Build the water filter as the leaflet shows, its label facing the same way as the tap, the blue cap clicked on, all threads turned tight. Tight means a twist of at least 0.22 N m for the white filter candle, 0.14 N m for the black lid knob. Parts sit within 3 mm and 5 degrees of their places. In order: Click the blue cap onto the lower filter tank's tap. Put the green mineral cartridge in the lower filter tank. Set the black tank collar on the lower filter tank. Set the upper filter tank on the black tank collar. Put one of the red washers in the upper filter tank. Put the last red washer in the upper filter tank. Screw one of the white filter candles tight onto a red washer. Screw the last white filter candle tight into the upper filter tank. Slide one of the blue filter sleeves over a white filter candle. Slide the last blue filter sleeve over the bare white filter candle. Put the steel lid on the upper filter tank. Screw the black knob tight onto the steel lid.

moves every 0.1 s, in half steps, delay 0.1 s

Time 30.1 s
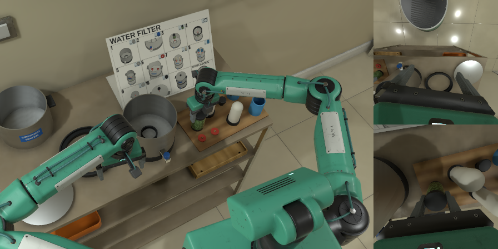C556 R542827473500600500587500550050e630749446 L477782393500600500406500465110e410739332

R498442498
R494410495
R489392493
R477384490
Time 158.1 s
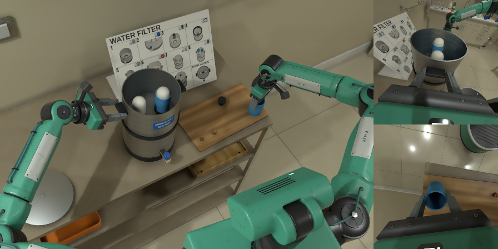C556 R601830494500600500436500423052e666741436 L474776445577547544550500413050e410766332

R467426487500488502500
R448416479500484500500
R434412473500480500500
R429416471500480500500
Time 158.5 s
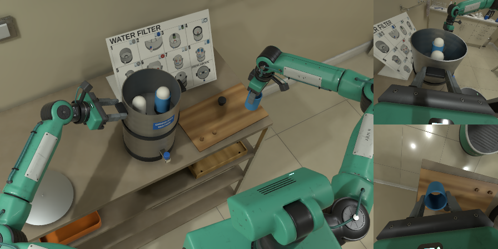C556 R593814491500600500443500418052e665734436 L474776445576547544550500413050e410766332

R425418470500482500500
R425422470500482500500
R425422470500480500500e449462511
R425424470500480500500e447462509
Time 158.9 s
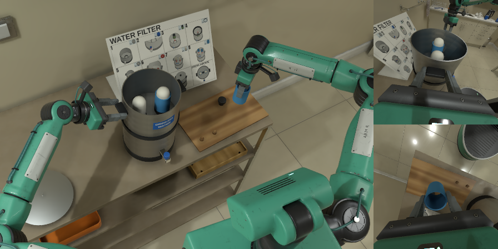C556 R577797485500600500456500410052e658727437 L474776445576547544550500413050e410766332

R423422470500482502500e443464508
R425424470500482500500e441466506
R425422470500482500500
R425422470500482500500
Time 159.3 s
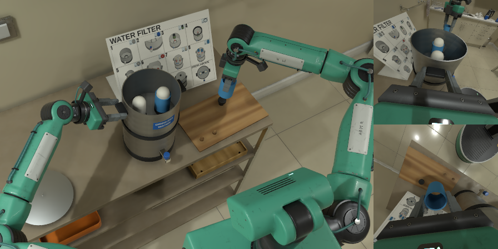C556 R560781479500600500469500405052e647718438 L474776445576547544550500413050e410766332

R425422470500482502500
R425422470500480502500
R425424468500480500500
R421428468500480500500
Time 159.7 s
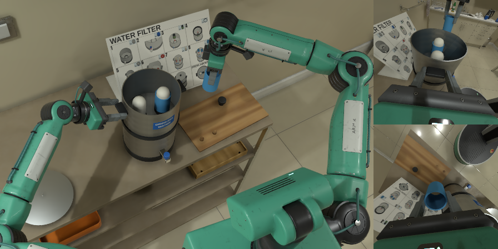C556 R546767474500600500481500402052e634711438 L474776445576547544550500413050e410766332

R417434467500480500500e415470489
R415440467500480500500
R409450464500480500500
R405462464500480500500
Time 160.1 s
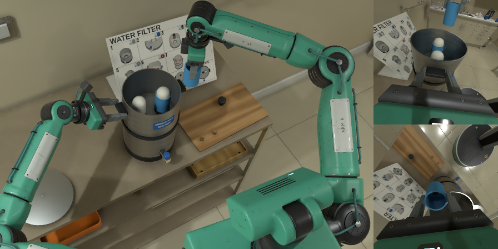C556 R528753467500600500496500400052e617705436 L474776445576547544550500413050e410766332

R399476461500478502500
R399488461502476502500
R399504461502474500500
R405518464500472500500
